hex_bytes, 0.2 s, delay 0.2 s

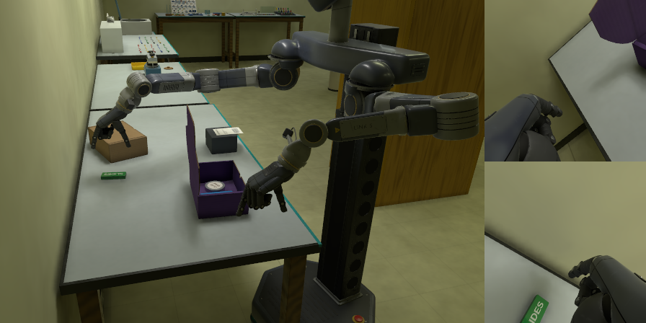R -446 550 1331, 0 100 0, -99 0 -17, 72, tips 15 -12 123, 15 105 123, 6 44 74, -10 40 66, -21 39 59. L 61 540 897, 0 100 0, 98 0 21, 71, tips 15 12 123, 15 -105 124, 7 -43 74, -10 -41 66, -21 -40 59. Base. Camera 677, 1 41 91, 100 -2 0

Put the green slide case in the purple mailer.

7F37FC92D80080080041280080080080080080080080080080080080080080080080B8037FA800800800422800800800800800800800800800800800800800800800800800800
